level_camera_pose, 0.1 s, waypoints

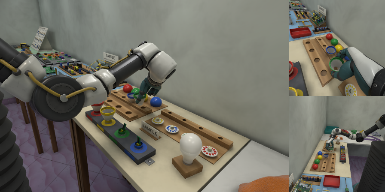R -7 292 667, -41 90 12, 22 -3 98, 36, tips 15 21 124, 23 74 125, 6 71 125, -11 43 56, -22 42 51. Base. Camera 372, 2 39 92, 100 -4 0
R498573417459590512522497598036t500500500i500500500m500500500r500500500l500500500 B500500500

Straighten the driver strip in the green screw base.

R501576426455586524540496591023t501512498i499490498m500496499r501499500l501499501 B500501500
